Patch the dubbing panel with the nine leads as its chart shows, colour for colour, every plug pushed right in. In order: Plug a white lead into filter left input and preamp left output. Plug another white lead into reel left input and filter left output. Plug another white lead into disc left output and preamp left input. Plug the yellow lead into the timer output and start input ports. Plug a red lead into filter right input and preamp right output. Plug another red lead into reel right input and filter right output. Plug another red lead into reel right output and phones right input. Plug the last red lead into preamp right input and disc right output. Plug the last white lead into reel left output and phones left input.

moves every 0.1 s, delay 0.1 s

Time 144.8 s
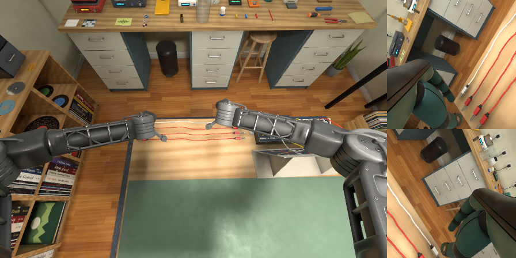C565 R540669345543590504477507597012t515528624i515566626m506544574r490540566e599589277 L444668329456590494488487402011t515472625i515434625m507457574r490460566e388583266 E500565

R516527485504505483500 L492528503505497517500
R515528484504505484500 L492528503504497516500
R515529485504505484500 L492529503504496516500
R513529487504505483500 L493529502505496517500e534521509
R511529489504505483500 L496529501505497517500e537522507
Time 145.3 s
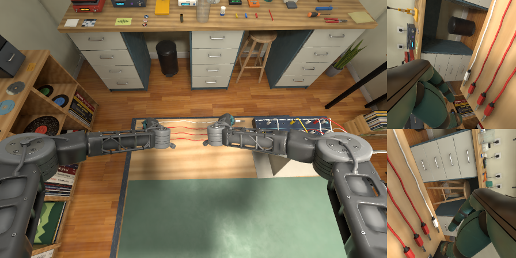C565 R549683337569572505488505599012t515528624i515566626m506544574r490540566e591597277 L438682331431572496499493400011t515472625i515434625m507457574r490460566e402593272 E500565

R508528491504505484500 L497527501505497516500
R506524494504504487500 L498523501504497513500
R503517495503503490500 L499517501503498510500
R502509498 L499508501
L500503500
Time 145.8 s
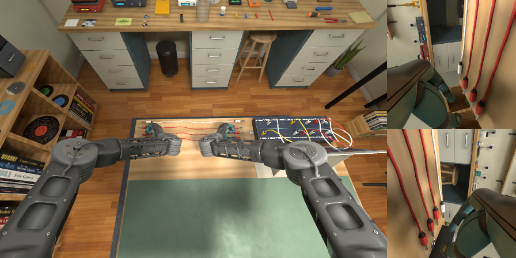C565 R554694334585553503496500600012t515528624i515566626m506544574r490540566e576608276 L436694331415553496505500400011t515472625i515434625m507457574r490460566e420605274 E500565

R500500500500500500500
L500500500
R501501500 L499501500500500500500
R509507499 L492508499
R516514498 L486516498
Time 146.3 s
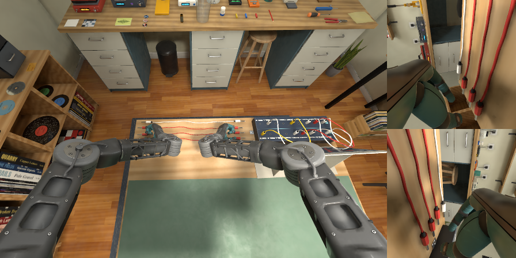C565 R554695334585553503496500600012t515528624i515566626m506544574r490540566e576609276 L436695331415553496505500400011t515472625i515434625m507457574r490460566e421606274 E500565

R515521497 L486522498
R510524498 L491523499500499500500
R504520499e491509496 L496516499
R501514498 L500508499
R499508499500499500500 L500504499
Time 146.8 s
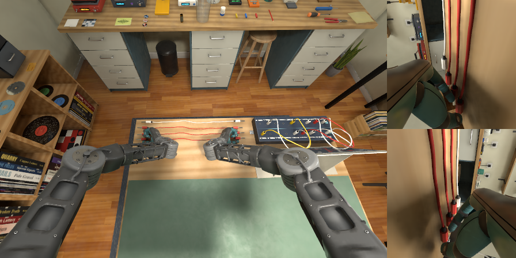C565 R560705333585553503496500600012t515528624i515566626m506544574r490540566e575614273 L431704330415553495506500400011t515472625i515434625m507457574r490460566e422612271 E500565

R500506499 L500504497
L500505496
L500506496
L500506497e504501501
Rt501501500 L500504499
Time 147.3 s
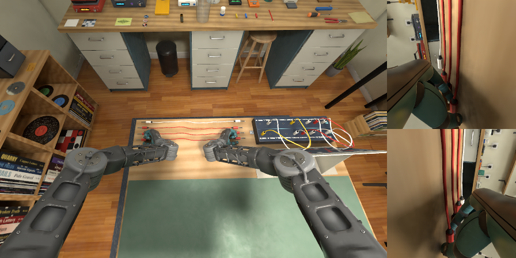C565 R560707332585553504496500600012t514528624i515566626m506544574r490540566e573615272 L431707329415553495506500400011t515472625i515435625m507457574r490460566e423613270 E500565

Ri500499499
Lt501500500
Li500499501
Lt502500500
L500503498
Rt502500500
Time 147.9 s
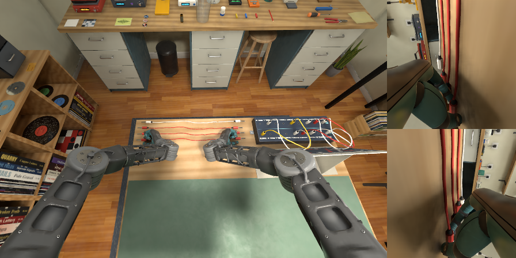C565 R560707332585553504496500600011t514528624i515565625m506544574r490540566e574615272 L431707329415553495506500400011t514472625i515436625m507457574r490460566e424613270 E500565

R501501499
Li500498500
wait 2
Lt503500500i500497501
hold
R501501499t501505500i500497501 Lt501494500i500503501
R503502499 L498502498t501495500i501505500
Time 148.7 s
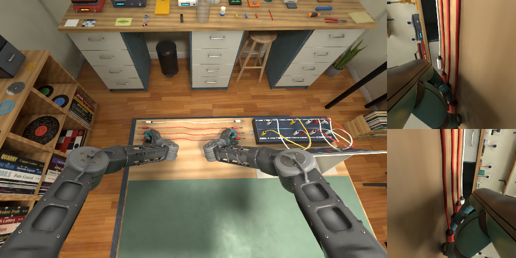C565 R560707332585553504496500600011t514528624i515565625m506544574r490540566e574615272 L431707329415553495506500400011t514472624i515435625m507457574r490460566e424613270 E500565

Rt501505500i501496500 L497502498t501494500i501506500
Rt501505500i501493500 L497502498t500495500i501508500
Rt501505500 Lt500495500
Rt501505500i501493500 L499502498t500499500
R501501497t501503499i501494498 L499501498t501493497i502510496m500500499r500500499
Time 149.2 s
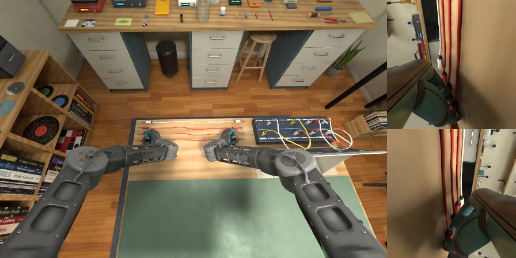C565 R560707333585553504495499600003t515534625i515561627m506544574r490540566e574615272 L431706329415553496505500400003t514466625i515440627m507457574r490460566e423612270 E500565

R501499497t501510496i502487495m500500498r500501498 L499499497t502486494i503516493m500500497r500500497
R499491498499500501500t502516494i504481492m500500497r500500497 L501492498499500499500t503480492i504520491
R495478500498499504500t502517494i503483494r500500497 L505480500500500496500t502483494i503516494m500500497r500500497
R490466502497497508500t501511497i501490497m500500497r500500497e526473510 L509468504500501492500t501489497i501510497m500500497r500500497
R486459501495496512500t501510497i500491497m500500497r500500497e533467509 L513461506499501487500t501490497i500509497m500500497r500500497
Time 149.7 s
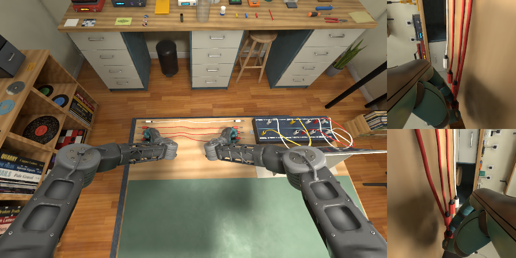C565 R559701332582556504494502600001t515535624i517558626m506544571r490540563e578612273 L432701329418557496505500400001t515465624i517442626m507456571r490460563e420609272 E500565

R483460500494495515500t502512496i502489496m500500497r500500497e534469505 L514460507499501484500t502489497i501512496m500500497r500500497
R484465501493495517500t502514495i502487495m500500497r500500497e532473501 L513465509499501482500t502487496i502514495m500500497r500500497
R484469501493494517500t502516495i502485495m500500497r500501497e528477498 L512470510499501482500t503485495i503516494m500500497
R484471501494494517500t502517494i502483494m500500497r500501497e526480496 L511471511499501483500t503483494i503517493m500500497r500499497
R484472500494494517500t502519493i503481493m500500497e523482495 L511471511499502483500t502488497i502511496m500500497
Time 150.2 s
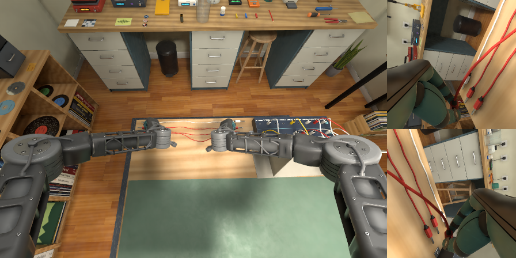C565 R549683332562578504482510598001t515535624i516559626m506544567r490541559e595597276 L440683333439579497502498400001t515465624i516442626m507456566r490460558e404595273 E500565

R485472501493494516500t503519493m500500497r500501498e522483494 L511472511499502482500t501491498i500508498
R485472501493494516500t503517494i503483493e520485493 L512472511498501482500m500499498r500499499
R485473501493495517500t503515495i503485494m500501498r500501499e518486493 L512472511498501483500t502491497i501509497r500498499
R485472501494495517500t502509497i502491497r500501499e516487493 L511473510499501483500
R485473501494494517500t502512496i502489496e514489493 L511473510499501482500
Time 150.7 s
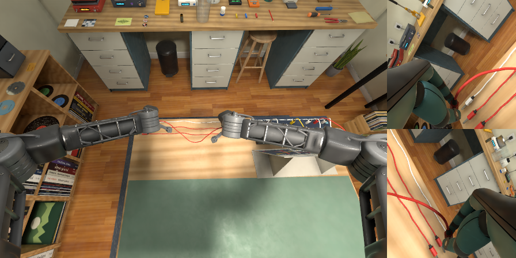C565 R540668332536593498468514594001t515535624i516558626m506545563r490542556e607587273 L447668339467594497498496400002t515465624i516441626m507455563r490457556e393586269 E500565

R485473501493494517500t501510497i501490497e513489493 L511473510499502482500
R485473502493494517500 L511473511499502482500
R485473502494494517500t501512496i501488496 L511473511499501482500
R485473501494494517500t502510497i502490497 L511473511499501482500
R485474501493494517500i502490497 L511474511499501483500
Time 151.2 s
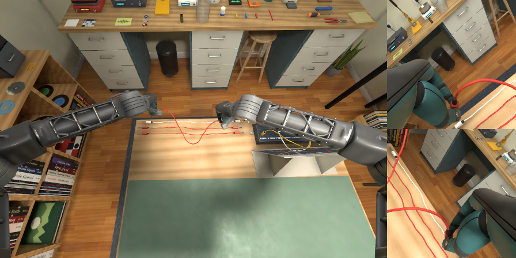C565 R530654332506599489453513588002t515535624i516559626m507545563r490543555e613582269 L455653345500600496494496400002t516465624i516441626m507455563r490457556e386582265 E500565

R485474502493494517500t502509498i502491497 L511474511499501483500e494494496
R485474502493495517500 L511474511499502482500e494494496
R485474501493495517500 L511474511499502482500
R484475501494494517500 L511474511499501482500
R484475501494494517500 L511474511499501482500
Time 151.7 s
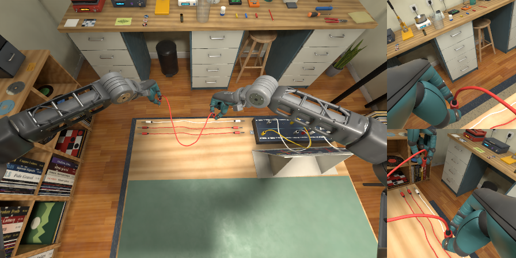C565 R521639332477594475442507581002t515535625i516559626m507545563r490543555e616581267 L462638351532595494490498401002t516465624i516441626m507455563r490457556e383579263 E500565

R486477501494494515500 L510477510500501484500
R489482501495496512500 L508482508500501487500
R493489501497497508500e497502502 L505489505499501492500
R496495500 L502495502
R499498500499500501500 L501498500500500499500
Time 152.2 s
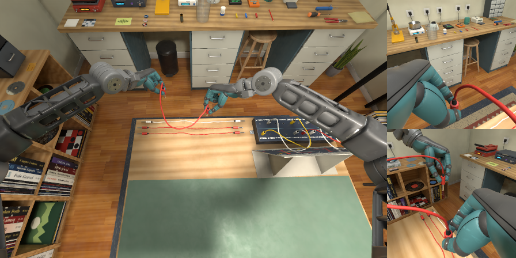C565 R514629333460585466434500575002t515535625i516559626m507545563r490543555e614585268 L467628355552585493487499401002t516465624i516441626m507455563r490457556e383581262 E500565

hold
hold
hold
hold
hold
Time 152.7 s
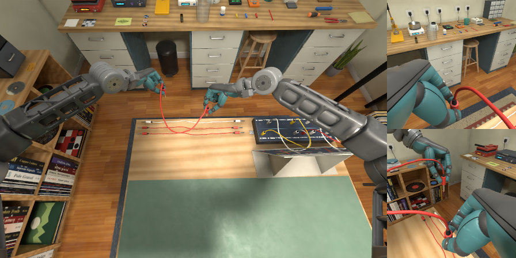C565 R514629333460585465435500576002t515535625i516559626m507545563r490543555e614584268 L467628355552585493487500401002t516466624i516441626m507455563r490457556e383581262 E500565

hold
Lt500491497
hold
hold
hold
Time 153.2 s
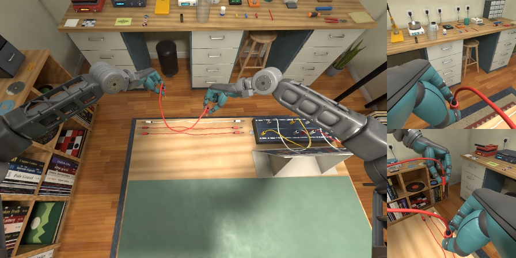C565 R514629333460585465435500576002t515535625i516559626m507545563r490543555e614584268 L467628355552585493487500401002t515466624i516441626m507455563r490457556e383581262 E500565

hold
hold
hold
B500498500
B500493501
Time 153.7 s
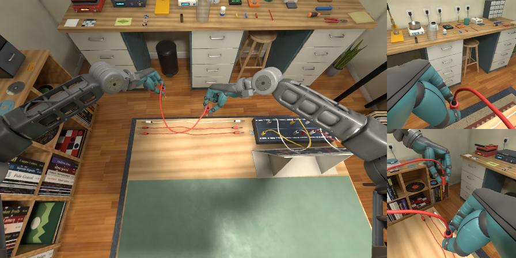C565 R514629333460585465435500576002t515535625i516559626m507545563r490543555e614584268 L467628355552585493487500401002t515466624i516441626m507455563r490457556e383581262 E500565

B501486502
B501478504
L501500501 B500470505
B500463506
Rt503510497 B501457506
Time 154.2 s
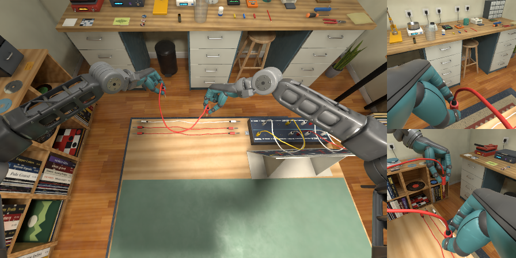C565 R514629332460585465435500576002t515535625i516559626m507545563r490543555e612584268 L467628355552585493487500401002t515466624i516441626m507455563r490457556e381581262 E500565

B500451507
B500446508
B500441509
B499437510
B499434510
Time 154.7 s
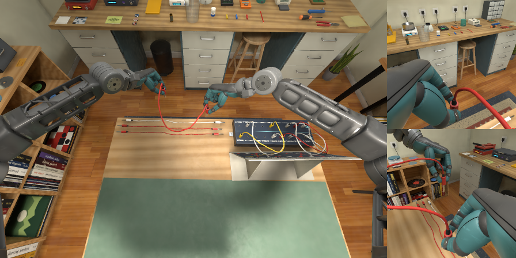C565 R514629333460585465435500576002t516535625i516559626m507545563r490543555e611584268 L467628355552585493487500401002t515466624i516441626m507455563r490457556e380581263 E500565

B498431511
Lt502491498 B497429511
B497428511
B497428511
B496429511
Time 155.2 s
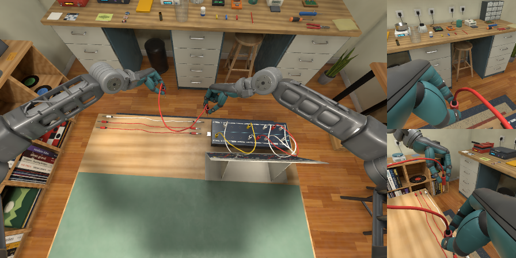C565 R514629333460585465435500576002t516535625i516559626m507545563r490543555e610584268 L467628355552585493487500401002t515466624i516442626m507455563r490457556e379581263 E500565

B495430511
B495432511
B494435510
Rt500510497i500492498 B494439509
B495444508
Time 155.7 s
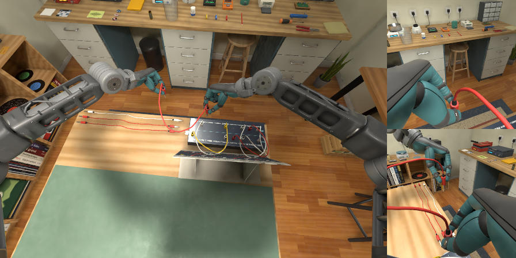C565 R514629333460585465435500576002t516535625i516559626m507545563r490543555e611584268 L467628355552585493487500401002t515466624i516442626m507455563r490457556e380581263 E500565

B495449508
B494455507
Rt502509497i502490497 B495461506
B496468505
B497475504
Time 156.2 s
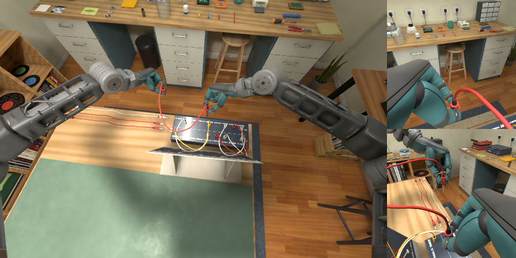C565 R514629332460585465435500576002t516536624i516560626m507545562r490543555e612584268 L467628355552585493488500401002t515466624i516442626m507455563r490457556e381581263 E500565

B498482503
B498489502
hold
hold
hold
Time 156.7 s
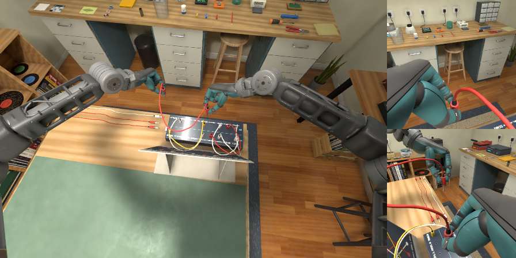C565 R514629332460585465435500576002t516535624i516560626m507545562r490543555e614584268 L467628355552585493487500401002t515466624i516442626m507455563r490457556e383581262 E500565

Rt500508497
hold
hold
hold
hold
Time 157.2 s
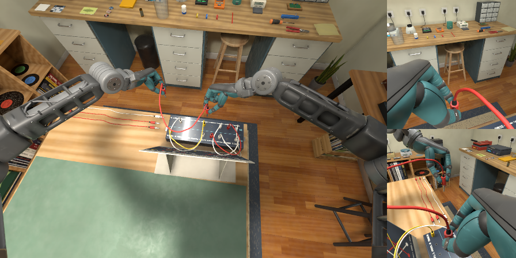C565 R514629333460585465435500576002t515535624i516559626m507545562r490543555e614584268 L467628355552585493487500401002t515466624i516442626m507455563r490457556e383581262 E500565

R496512500 L501512499
R492525501 L503525499501500500500
R488538501499500501500 L504538497502500500500
R485546502 L505545497
R484551502500500501500e481522505 L505550497502500500500e508519501
